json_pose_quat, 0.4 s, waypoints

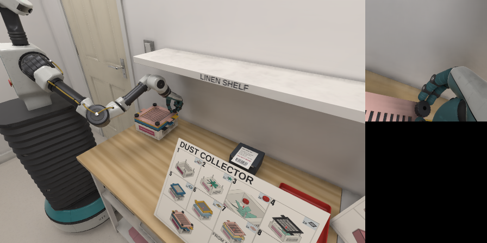R 538 -509 115, -2 0 -100, 99 -13 -2, 24, tips 14 30 123, 25 68 125, 7 70 125, -10 43 56, -22 41 51. Base. Camera -52 -1222 647, 56 61 -55, 73 -68 -1
{"arm": {"position": [0.538, -0.509, 0.115], "rotation": [0.005, -0.752, -0.659, 0.006], "gripper": 0.024, "thumb": [0.014, 0.030, 0.123], "index": [0.025, 0.068, 0.125], "middle": [0.007, 0.070, 0.125], "ring": [-0.010, 0.043, 0.056], "little": [-0.022, 0.041, 0.051]}, "base": [0.000, 0.000, 0.000]}

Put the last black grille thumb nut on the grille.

{"arm": {"position": [0.539, -0.511, 0.117], "rotation": [0.003, -0.484, -0.875, 0.000], "gripper": 0.018, "thumb": [0.015, 0.032, 0.124], "index": [0.024, 0.063, 0.125], "middle": [0.007, 0.064, 0.125], "ring": [-0.010, 0.040, 0.066], "little": [-0.021, 0.039, 0.060]}}
